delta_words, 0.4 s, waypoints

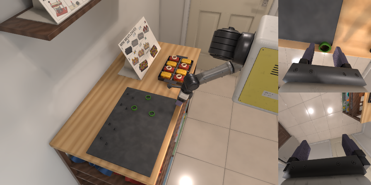R 766 473 1053, 0 100 0, -88 0 47, 94. L 206 960 860, -27 96 11, 39 0 92, 56. Base. Camera 992, -3 72 70, 100 5 0

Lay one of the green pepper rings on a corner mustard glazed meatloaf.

R right 0 L left 4 down 13 away 3 tipaway 0 close 6
